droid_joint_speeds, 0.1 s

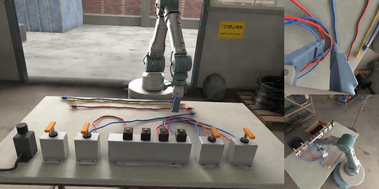R joints -10 21 112 4 59 -76, 453 87 881, -22 2 -98, -97 10 22, 22. Torso joints 62. Base. Camera 1417 -108 1369, -91 2 -40, 1 100 4

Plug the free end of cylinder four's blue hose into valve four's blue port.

[-0.56, 0.02, 0.15, 0.01, -0.06, -0.18, 0.76, 0.000, 0.000, 0.000, 0.00]
